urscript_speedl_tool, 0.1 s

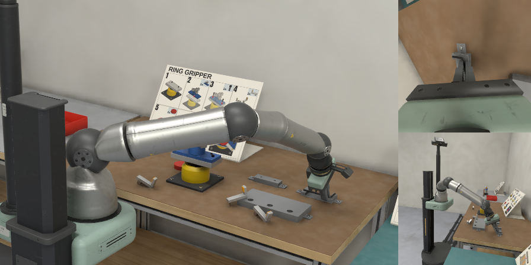R 426 819 1843, 26 87 42, -46 50 -73, 4. Base. Camera 1691, 1 32 95, 100 -4 0

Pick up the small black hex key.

speedl(in_tool([0.000, -0.054, -0.094, 0.00, 0.00, 0.00]), a=5)
rq_move(254)
set_base([0.000, 0.000, 0.00])
